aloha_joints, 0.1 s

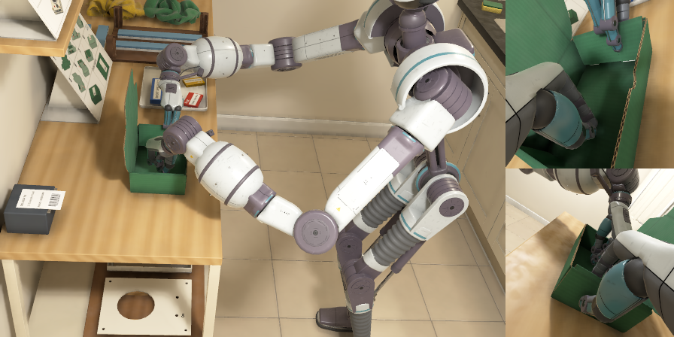R joints 65 36 -42 82 100 -72 -65, 741 -117 50, 2 31 -95, 4 95 31, 6, tips 23 43 153, 23 83 154, 9 57 79. L joints 59 24 -35 92 51 -74 -15, 766 56 23, 1 -1 -100, -63 77 -1, 0, tips 19 -51 152, 26 -62 154, 9 -56 79. Torso joints 497. Base. Camera 721 1583 1246, -12 -78 -61, -99 7 11
[1.030, 0.417, -0.614, 1.606, 0.892, -1.294, -0.261, 0.00, 0.019, -0.051, 0.152, 0.026, -0.062, 0.154, 0.009, -0.056, 0.079, 1.133, 0.625, -0.727, 1.430, 1.752, -1.249, -1.127, 0.05, 0.023, 0.043, 0.153, 0.023, 0.083, 0.154, 0.009, 0.057, 0.079, 0.497, 0.000, 0.000, 0.000]

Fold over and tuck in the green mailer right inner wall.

[1.027, 0.413, -0.624, 1.586, 0.886, -1.289, -0.274, 0.00, 0.025, -0.084, 0.137, 0.032, -0.029, 0.137, 0.009, -0.056, 0.079, 1.140, 0.615, -0.743, 1.407, 1.748, -1.243, -1.138, 0.04, 0.022, 0.044, 0.152, 0.024, 0.081, 0.153, 0.009, 0.057, 0.080, 0.495, 0.000, 0.000, 0.000]
